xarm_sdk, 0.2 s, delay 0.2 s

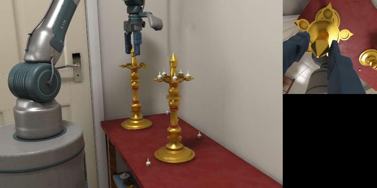R 524 354 363, -1 0 -100, 38 -93 -1, 38. Base. Camera -44 -1100 520, 36 90 -22, 92 -38 -3
arm.set_servo_cartesian([524.3, 353.8, 363.2, -179.6, 0.3, 22.2])
arm.set_gripper_position(363)
base.move(0.0, 0.0, 0.0)

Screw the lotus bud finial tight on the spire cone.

arm.set_servo_cartesian([513.7, 354.7, 363.3, -180.2, 0.3, -15.3])
arm.set_gripper_position(222)
base.move(0.2, -0.1, 0.0)
